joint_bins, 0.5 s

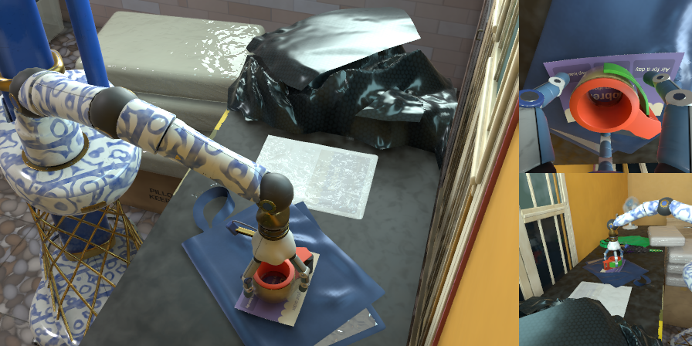R joints -19 66 31 54 -31 67 -55, 585 332 39, 0 -1 -100, -19 98 -1, 116, tips 0 -65 147, 59 34 147, -56 32 147. Torso joints 482. Camera 1258 6 1071, -65 29 -70, 43 90 -2

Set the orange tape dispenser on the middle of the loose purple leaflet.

130 123 133 128 127 135 128 242 128 120 128 133 131 127 120 132 127 128
